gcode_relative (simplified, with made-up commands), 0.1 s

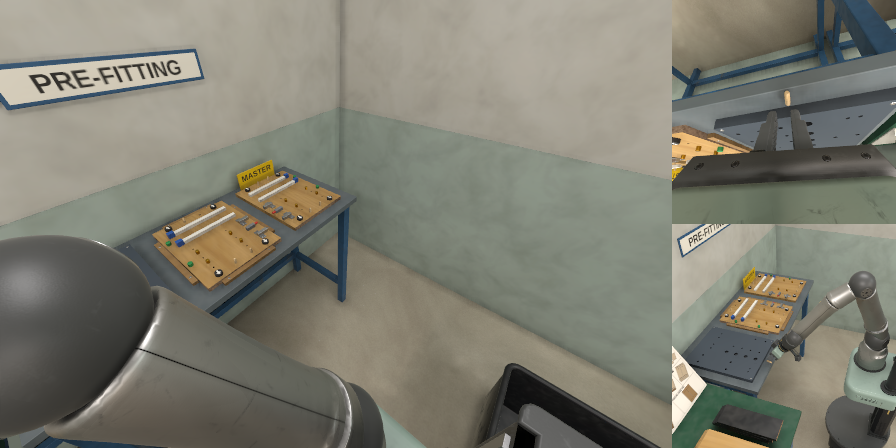R 519 179 25, 57 -10 -82, 18 98 0, 17. Base. Camera -14 84 609, 49 -60 -63, -78 -63 0

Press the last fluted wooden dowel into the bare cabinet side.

G91 G1 X-1.3 Y1.6 Z-1.6
